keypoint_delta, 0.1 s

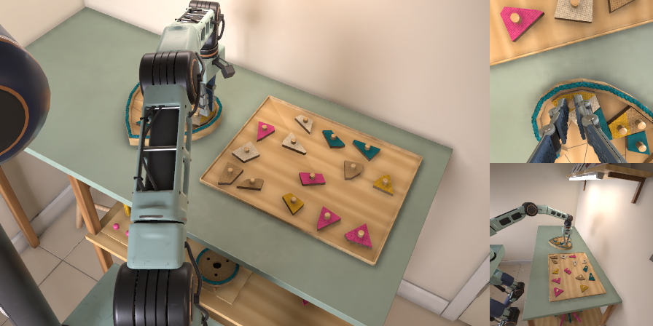R -68 909 993, 0 100 0, -49 0 -87, 13. Base. Camera 974, 3 75 66, 100 -4 0

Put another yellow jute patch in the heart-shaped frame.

R500508500494500490506500511
